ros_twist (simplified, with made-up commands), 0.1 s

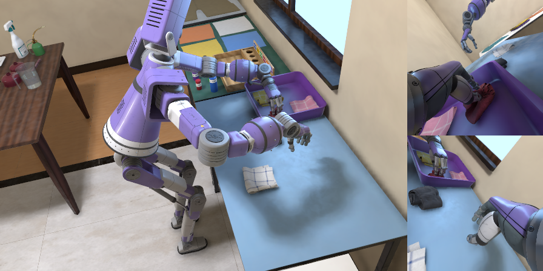R 506 -363 896, 3 1 -100, 87 50 3, 37, tips 15 21 124, 21 73 125, 4 73 125, -13 73 122. L 571 -27 803, -3 -47 -88, 4 88 -47, 2, tips 15 -34 125, 23 -52 126, 1 -50 127, -12 -46 121. Base. Camera -12 -1253 1876, 13 74 -66, 95 -28 -13

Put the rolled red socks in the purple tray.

right_twist: {linear: {x: 0.000, y: 0.000, z: 0.000}, angular: {x: 0.00, y: 0.00, z: 0.00}}
right_gripper: {position: 0.037}
right_thumb: {thumb_x: 0.000, thumb_y: 0.000, thumb_z: 0.000}
right_index: {index_x: 0.000, index_y: 0.000, index_z: 0.000}
right_middle: {middle_x: 0.000, middle_y: 0.000, middle_z: 0.000}
right_ring: {ring_x: 0.000, ring_y: 0.000, ring_z: 0.000}
left_twist: {linear: {x: -0.001, y: 0.016, z: -0.005}, angular: {x: 0.42, y: -0.01, z: 0.00}}
left_gripper: {position: 0.000}
left_thumb: {thumb_x: -0.010, thumb_y: 0.085, thumb_z: 0.034}
left_index: {index_x: 0.010, index_y: -0.081, index_z: 0.031}
left_middle: {middle_x: -0.007, middle_y: -0.060, middle_z: 0.020}
left_ring: {ring_x: -0.006, ring_y: -0.038, ring_z: 0.001}
cmd_vel: {linear: {x: 0.000, y: 0.000}, angular: {z: 0.00}}
